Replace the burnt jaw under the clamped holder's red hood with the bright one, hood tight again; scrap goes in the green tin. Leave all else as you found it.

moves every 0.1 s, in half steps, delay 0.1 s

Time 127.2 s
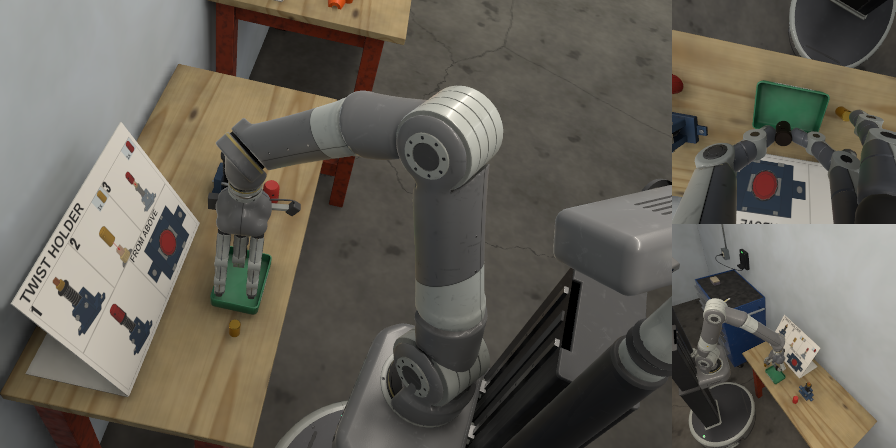C551 R494757427500600501499501400017t500478675i530594677m500518677r470596676e555624381

R501528496
R502514498
hold
hold
hold
R508516499
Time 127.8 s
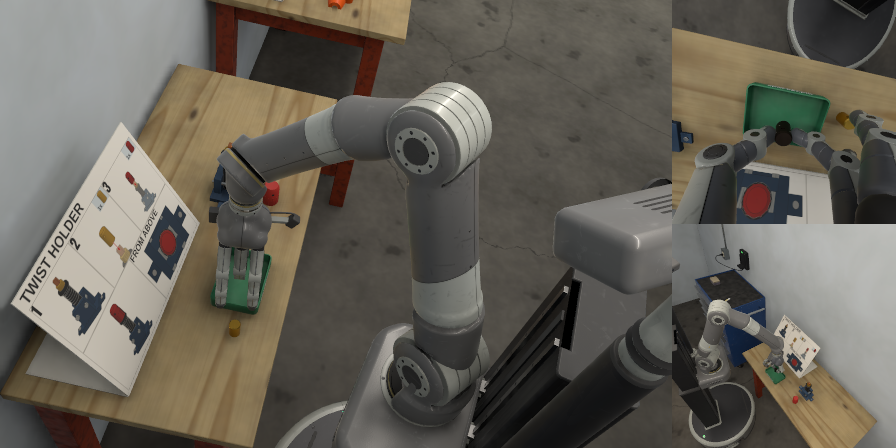C551 R494762426500600500500500400017t500478675i530594677m500518677r470596676e553626383

R514536498
R510544499
R504542499
R500534500
R500524500
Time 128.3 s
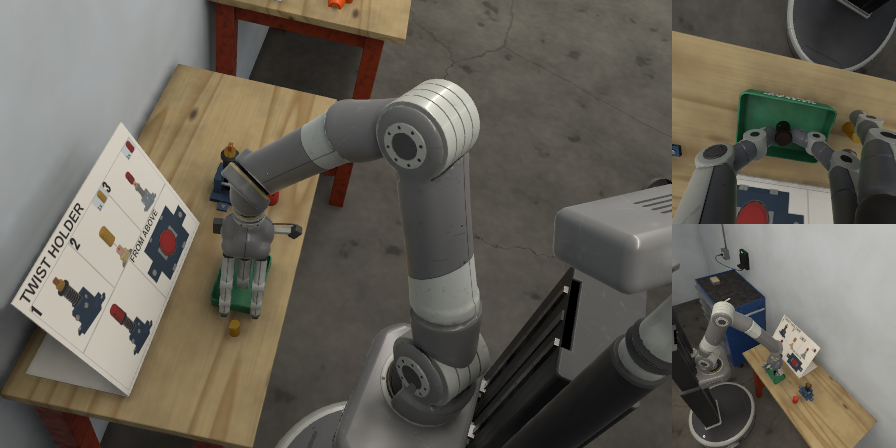C551 R496771426500600500500500400017t500478675i530594677m500518677r470596676e550628387

R500514500
R500508500
hold
hold
R500500500500502500500t500510497m500486495
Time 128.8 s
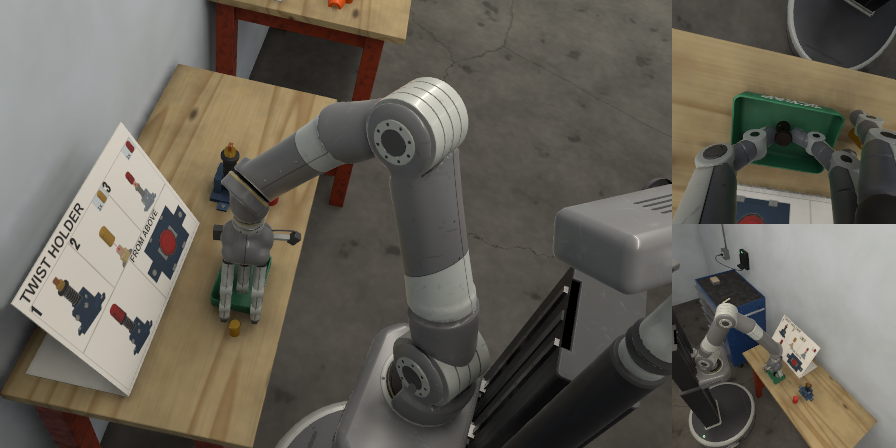C551 R496775426500600500500500400017t500478675i530594677m500518677r470596676e548630390

Rt500503499m500495499
Rt500499500m500501500
R500498500t500498500m500502500
R500488500500498500500t500497500m500503500
R500470500t500496500m500504500
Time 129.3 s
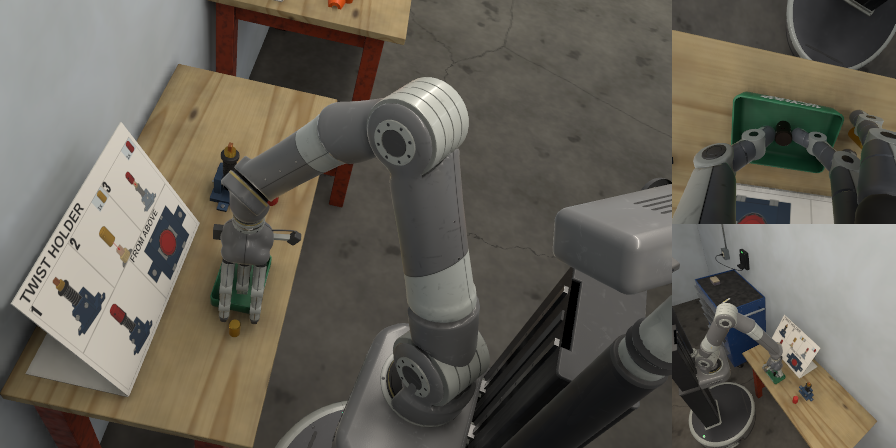C551 R496775426500600500499500400022t500476675i530594677m500521677r470596676e548630390

R500450500t500487500i500515492m500513500r500514492
R499440496500506500500i500517491m500513500r500517490
R499446482500538498500i500517490r500516490
R499458464500570498500t500496500i500516489r500516489
R498472454500584500500i500514490m500502501r500513490
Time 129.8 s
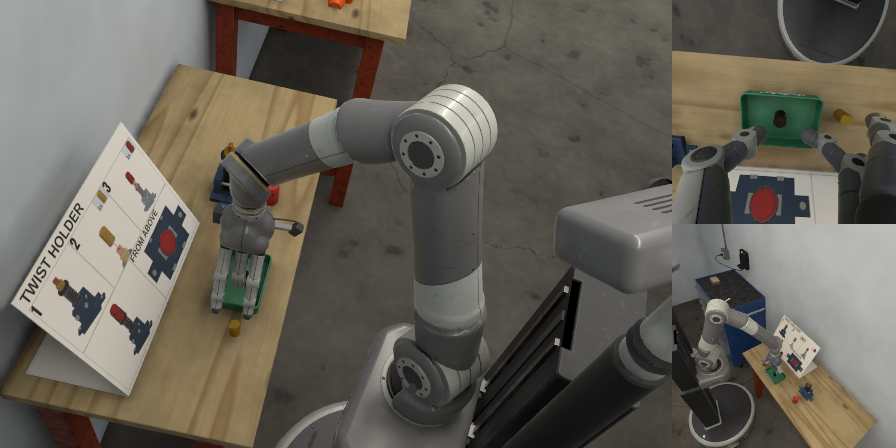C551 R496761423500600500480500402047t500464675i530612667m500534677r470612667e554625381

R497480452500588500500i500510492
R497486450498588498500r500503497
R495490450498586500500i500502498r500505496
R495494450500584500500i500504496r500503497
R497496452500580500500r500504496
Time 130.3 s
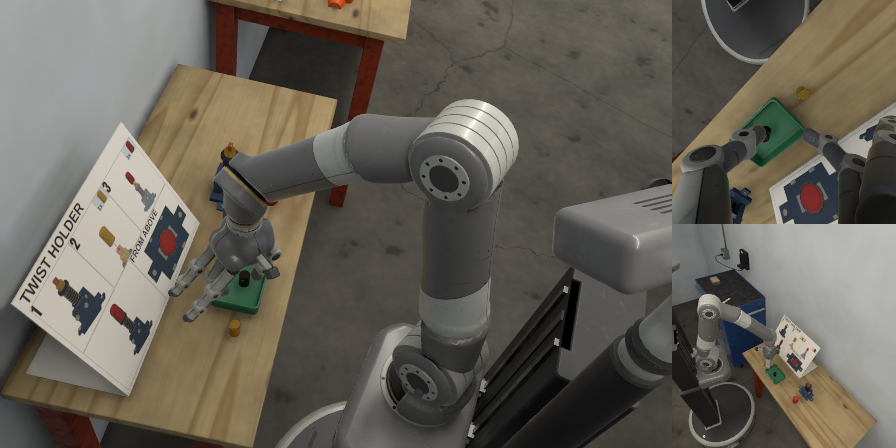C551 R495757409500600500414500450049t500463675i530621660m500536678r470622659e558622371

R498500454498580500500r500502498
R498510458498572500500
R497518462500558500500
R498530474500534500500
R499540492498512500500
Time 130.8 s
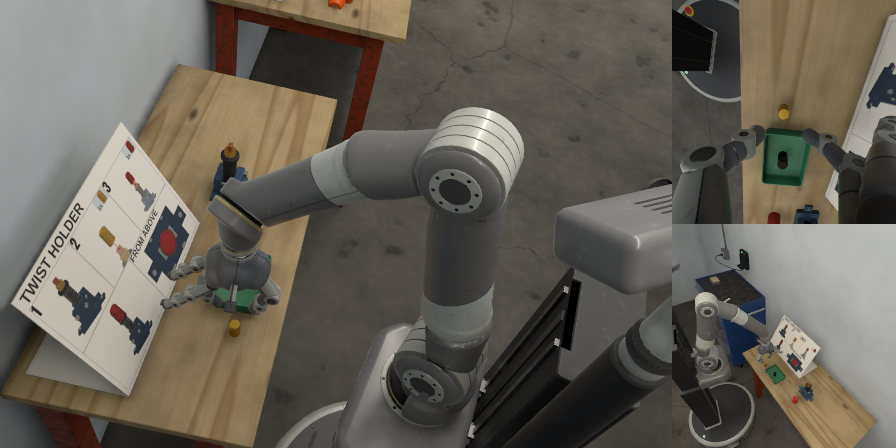C551 R494759398500600501401500512049t500463675i530622660m500536678r470625656e559621367

R500536500
R500524502
R502510500
hold
R500500500
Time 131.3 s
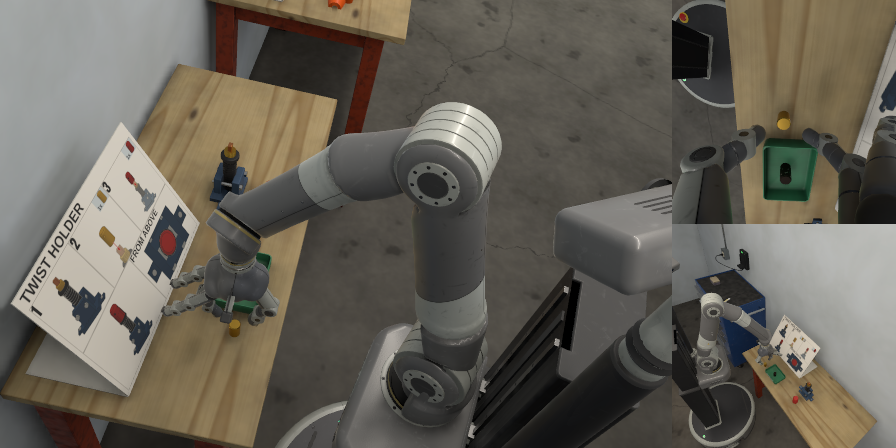C551 R494766397500600500401500515049t500463675i530622660m500536678r470625656e553623370

hold
Rt500502501i500503497m500497500
R500510498t500510501m500488500
R497524496t500511500m500487499
R498536498t500512500m500487500
R500542500t500509500m500493500
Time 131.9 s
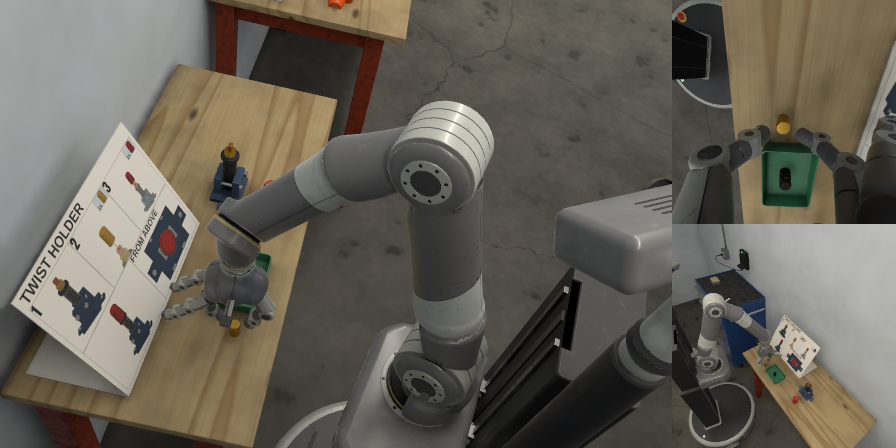C551 R494770397500600500401500515030t500471676i530621660m500525678r470625656e551623371

R500536500t500504499i500503497m500494499r500498502
R500524500t500508497i500499500m500487495r500493506
R500512500t500513495i500496503m500480492r500493506
Rt500514495i500494505m500480492r500492506
Ri500495504r500492506
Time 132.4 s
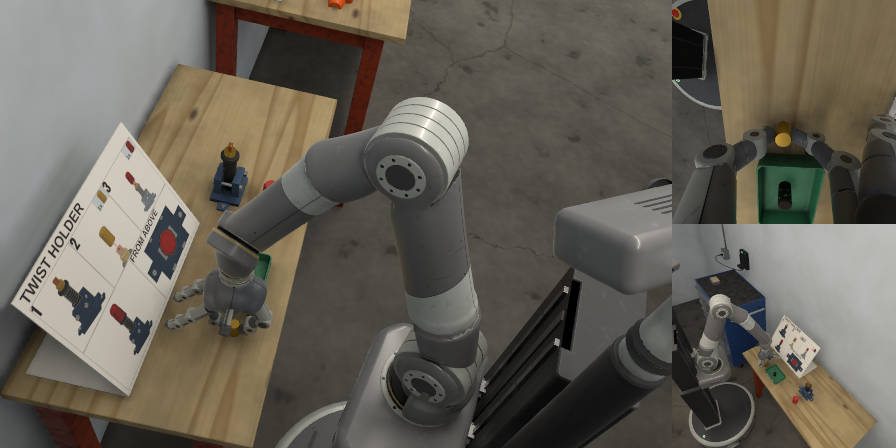C551 R494776397500600500401500515017t500478675i530615665m500518677r470619662e545626375

Ri500496503r500492506
Rr500492505
Ri500497502r500492505
Rr500492505
R500490500r500492505
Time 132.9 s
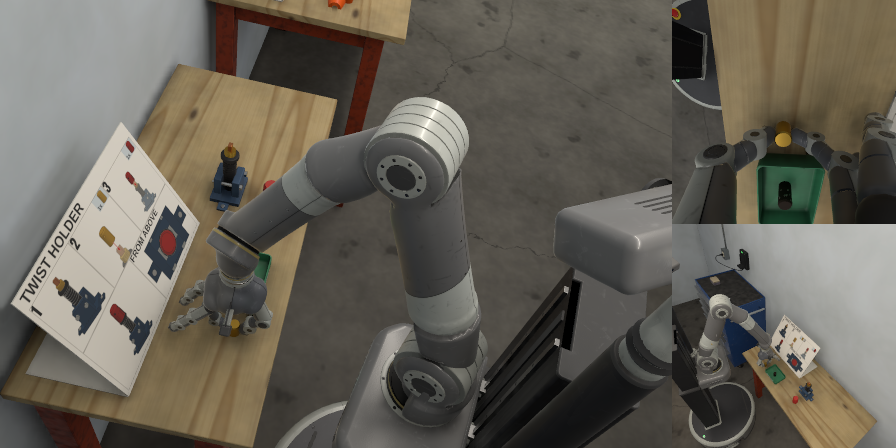C551 R494776397500600500401500515017t500478675i530609670m500518677r470607670e545626374

R500476500i500499500r500492505
R499454508500502500500
R499436518500506500500i500497502r500497501
R495424539500510500500i500494503
R492422560500514500500
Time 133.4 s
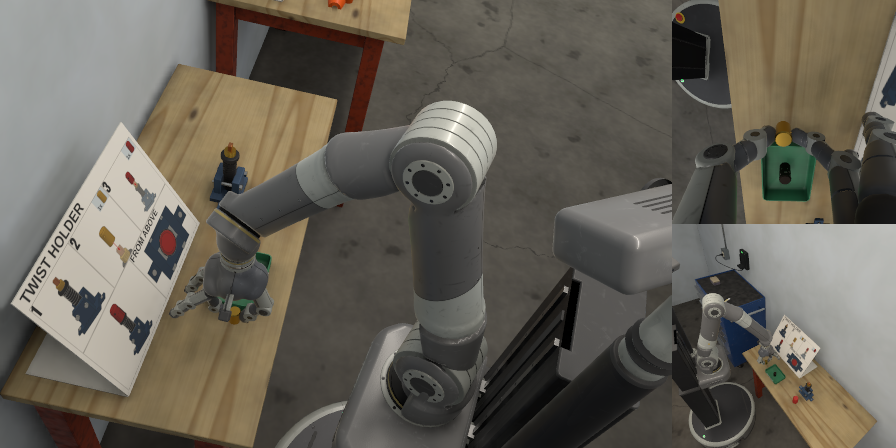C551 R493765400499600500402499518017t500478675i530607671m500518677r470598675e552623371

R488426576500516498500i500497501r500497501
R486434585500516498500i500496502
R486442591500514498500i500495502
R487446593500514500500
R487450597500516500500i500496502
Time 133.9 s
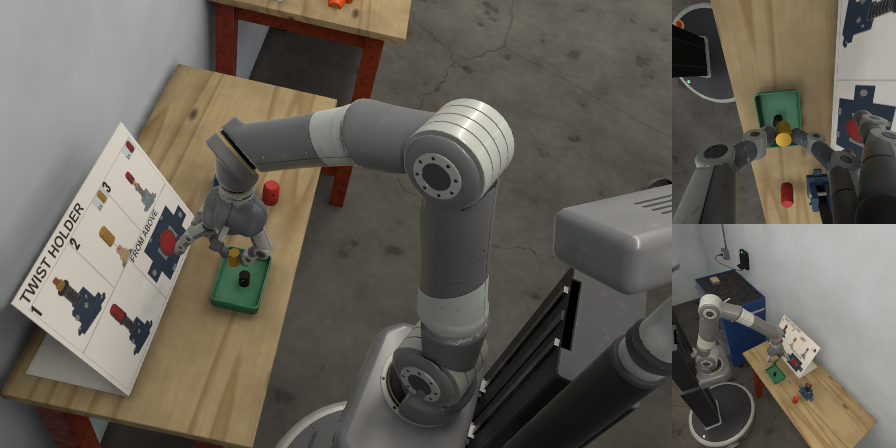C551 R490746422500600500405500531017t500478675i530598675m500518677r470595676e556622372

R485456597500516500500
R486460599502516500500
R486462599502516500500
R486464601502516500500
R484468603500514500500
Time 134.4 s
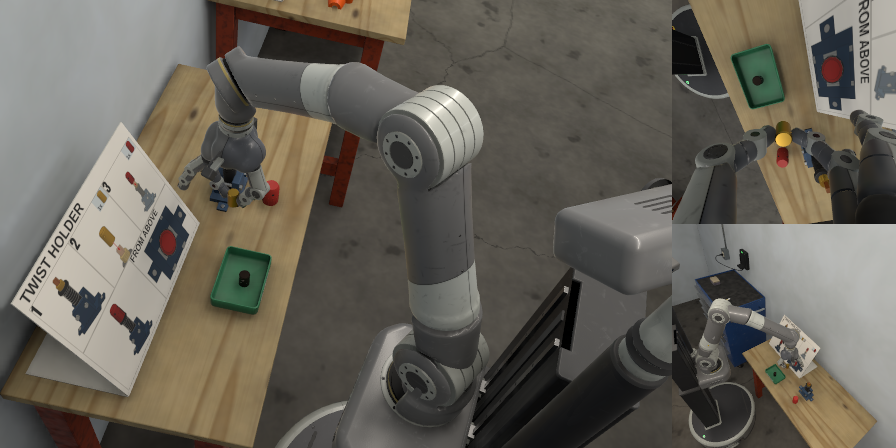C551 R486734449500600500411500546017t500478675i530595676m500518677r470595676e550626382

R486472605500514500500
R486478605502516500500
R484484603502516502500
R484492603502514502500
R488508588502510500500
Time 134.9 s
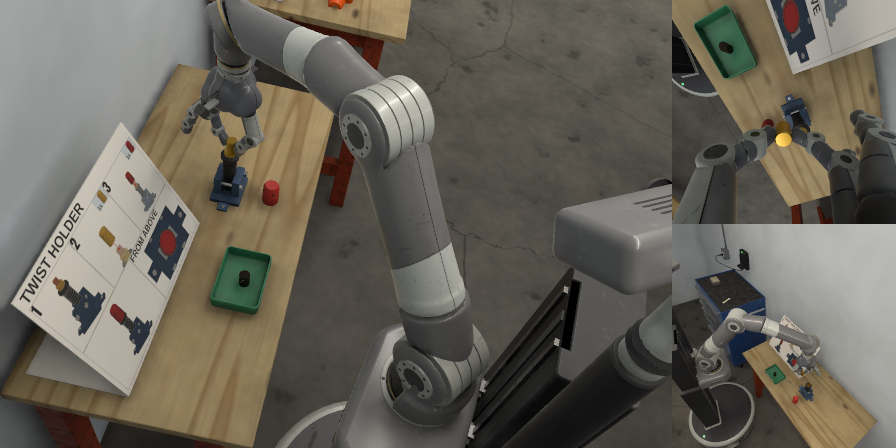C551 R482728478500600499419500558017t500478675i530595677m500518677r470595676e540637398

R491526564502506500500
R495534533
R499532510
R500522500
R500512500500500502500
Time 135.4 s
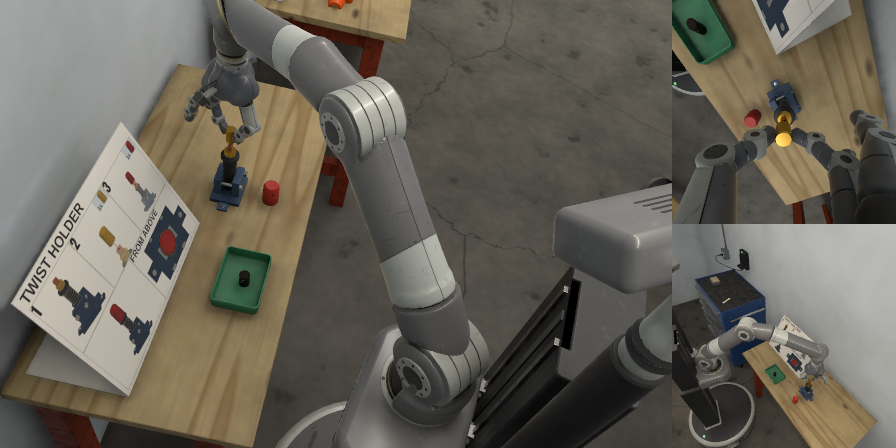C551 R481735490501600500421501562017t500478675i530595677m500518677r470595676e534647410

R500506500
hold
hold
R500498498
hold
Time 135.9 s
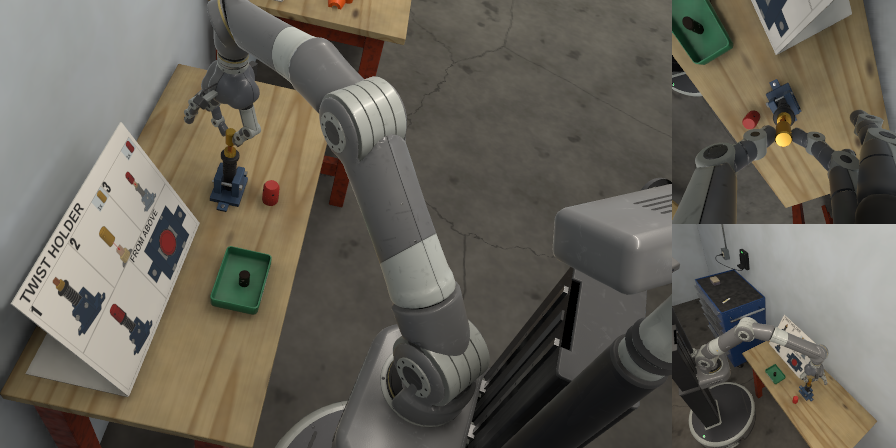C551 R481736490500600500421500562017t500478675i530595677m500518677r470595676e534647410

R500500500
R500502500
R500506502
R500508500
R500508500
R500508500
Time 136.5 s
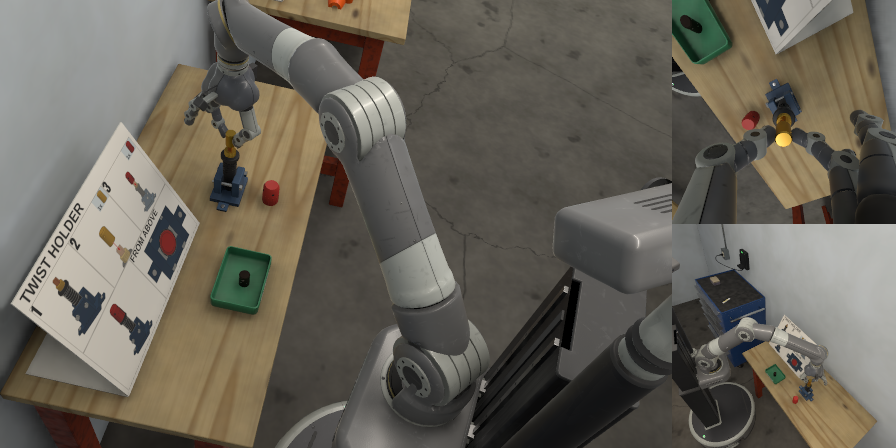C551 R481738491500600500421500562017t500478675i530595677m500518677r470595676e534647410

R500508500
R500510500
R500510500
R500508500
R500508500
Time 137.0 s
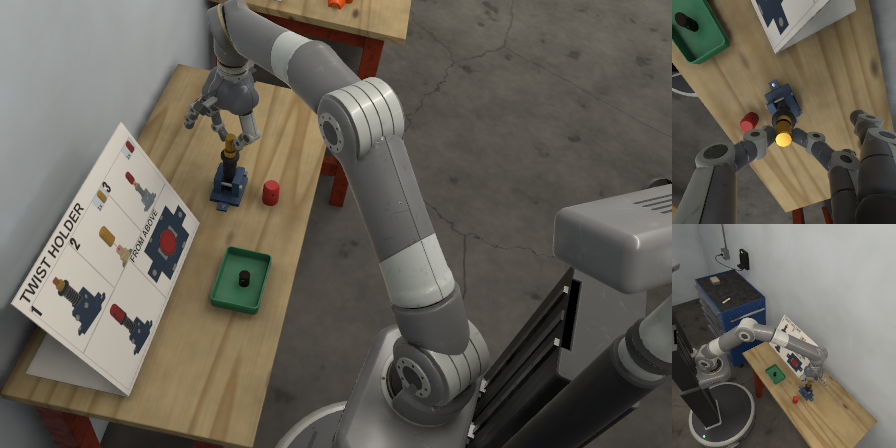C551 R481741491500600500421500562017t500478675i530595677m500518677r470595676e534648410

R500508500
R500508500
hold
hold
Rt500508497m500488496
R500502498500502500500t500501500m500498500
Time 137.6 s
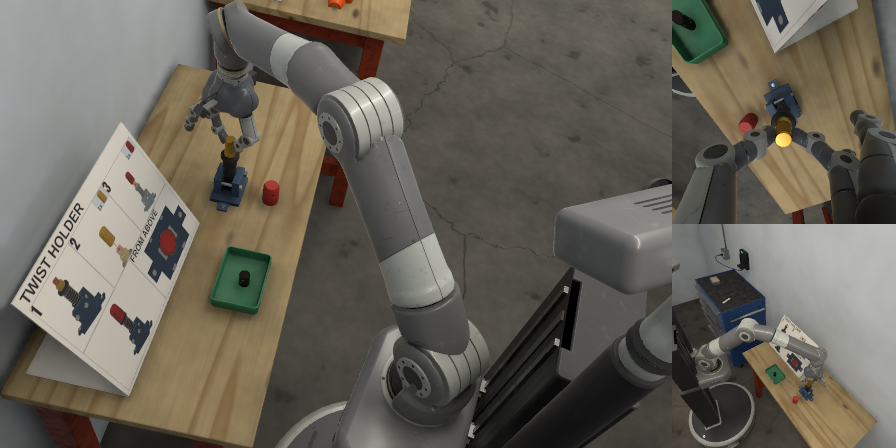C551 R481742491500600500421500562017t500478675i530595677m500518677r470595676e533648411

Rt500499500m500501500
R500500500500498500500t500497500m500502500
R500488500t500496500m500503500
R500472500t500494500i500505497m500507500r500505497
R500454500t500486500i500517491m500516500r500516491
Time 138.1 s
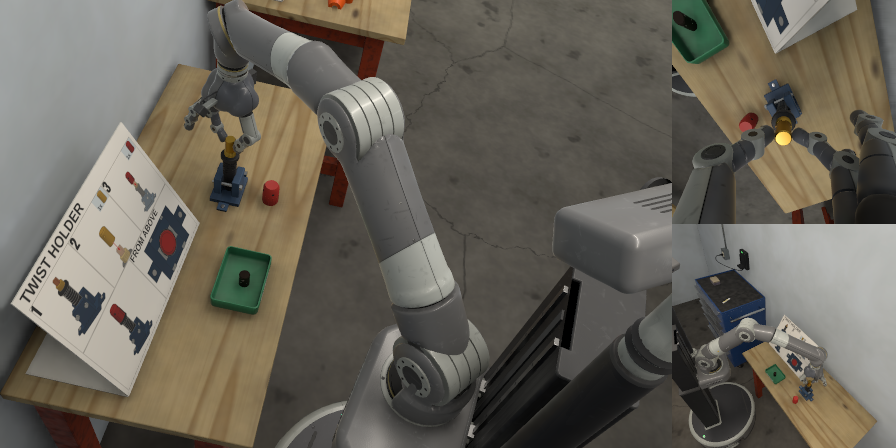C551 R481740491500600500421500561024t500474675i530595676m500522678r470595676e534648410

R502444500500496500500t500481500i500519489m500520500r500520488
R512436498500472500500i500517489r500519488
R528434496500444498500i500511491m500509500r500512492
R549446491500422498500i500510492r500509494
R569472488500412500500i500508494r500507495
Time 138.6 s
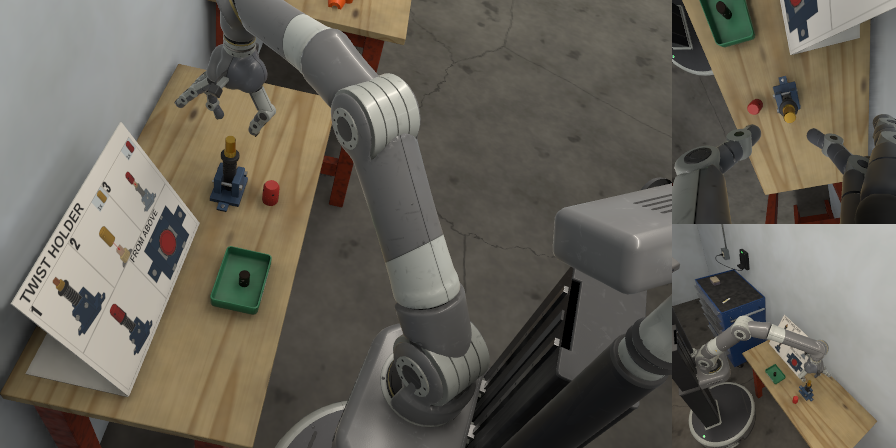C551 R485724490500600501406500535063t500456676i530618662m500542678r470619662e538644408

R575510488498410500500
R569542488498408498500
R549566491500408498500i500501499r500501499
R535578493500408500500r500502498
R526582496500410500500
